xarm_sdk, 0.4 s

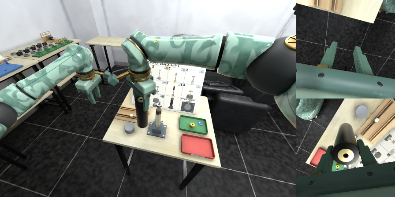R 475 94 1034, 0 0 -100, 69 72 0, 50. L 536 337 970, 0 1 -100, -100 5 1, 37. Base. Head 9 43. Camera 155 14 1362, 73 12 -68, 16 -99 0
right.set_servo_cartesian([475.3, 94.4, 1033.6, 179.8, 0.2, 136.2])
right.set_gripper_position(384)
left.set_servo_cartesian([535.5, 337.4, 969.7, 179.7, 0.8, -93.0])
left.set_gripper_position(286)
base.move(0.0, 0.0, 0.0)
head.move(9.5, 42.6)

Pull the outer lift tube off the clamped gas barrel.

right.set_servo_cartesian([457.8, 113.8, 944.7, 180.0, 0.1, 136.2])
right.set_gripper_position(305)
left.set_servo_cartesian([534.6, 337.3, 969.5, 179.6, 0.8, -93.0])
base.move(0.1, 0.0, 0.0)
